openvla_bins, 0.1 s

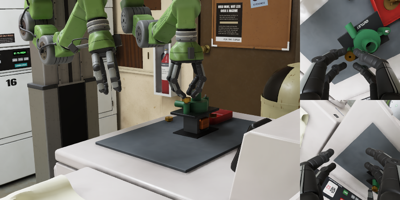R -106 -34 1079, 20 98 -3, 2 3 100, 68, tips 18 -42 147, 18 42 147, -18 42 146, -18 -42 147. L 106 -22 1180, 2 98 22, 97 -7 23, 13, tips 19 14 147, 18 -15 147, -18 -15 147, -18 15 147. Base. Camera 378, -2 -98 -22

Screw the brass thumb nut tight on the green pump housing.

128 128 128 128 128 128 138 128 128 128 128 128 128 128 128 128 128 128 128 128 128 128 127 87 119 25 128 128 128 128 128 128 128 128 128 128 128 128 128 128 128
